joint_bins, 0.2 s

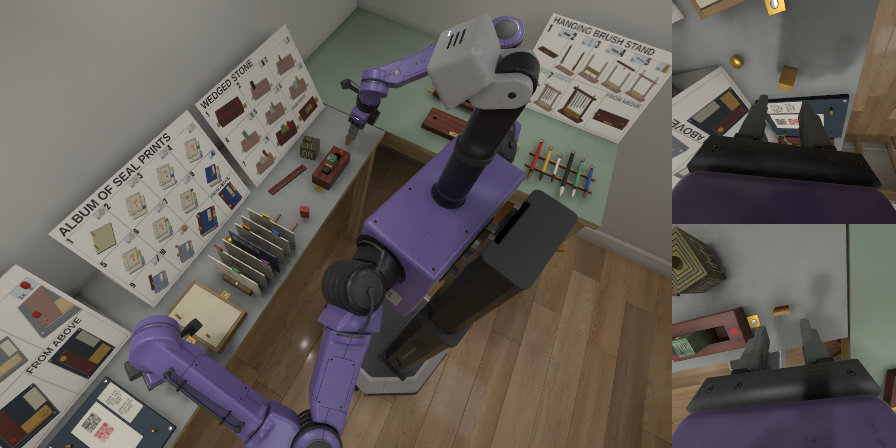R joints 131 55 44 124 72 75 28, 457 -224 77, 19 1 -98, 20 -98 3, 44. L joints 128 132 70 121 16 117 -154, 287 632 95, 20 34 -92, -97 22 -13, 44. Torso joints 657. Base. Camera -43 462 949, 31 -39 -87, -72 -69 5

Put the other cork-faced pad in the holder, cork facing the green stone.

115 112 132 103 150 138 110 120 128 129 129 129 128 128 128 119 128 128 128 128
